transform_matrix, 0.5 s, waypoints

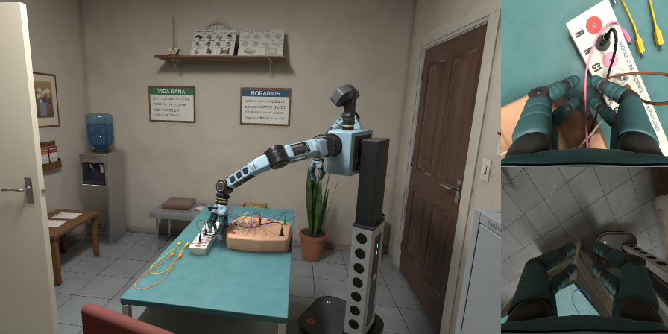R 373 -320 191, -2 -10 -99, -100 0 2, 24, tips 18 -20 131, 19 20 131, -19 20 131, -19 -20 131. L 422 644 80, -2 29 -96, 100 4 0, 13, tips 18 15 131, 19 -14 131, -19 -14 131, -19 14 131. Base. Camera -616 1716 693, 60 -77 -19, -79 -62 2
right matrix: -0.002 -1.000 -0.018 0.373 -0.995 0.004 -0.100 -0.320 0.100 0.017 -0.995 0.191; gripper: 0.024; thumb: 0.018 -0.020 0.131; index: 0.019 0.020 0.131; middle: -0.019 0.020 0.131; ring: -0.019 -0.020 0.131
left matrix: -0.040 0.999 -0.017 0.422 0.955 0.043 0.294 0.644 0.294 -0.005 -0.956 0.080; gripper: 0.013; thumb: 0.018 0.015 0.131; index: 0.019 -0.014 0.131; middle: -0.019 -0.014 0.131; ring: -0.019 0.014 0.131
base: 0.000 0.000 0.000

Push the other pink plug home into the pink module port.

right matrix: -0.002 -1.000 -0.018 0.372 -0.995 0.004 -0.100 -0.320 0.100 0.018 -0.995 0.191; gripper: 0.023
left matrix: -0.040 0.999 -0.014 0.422 0.954 0.042 0.295 0.645 0.296 -0.002 -0.955 0.065; gripper: 0.015; thumb: 0.019 0.016 0.131; index: 0.019 -0.016 0.131; middle: -0.019 -0.011 0.131; ring: -0.019 0.011 0.131
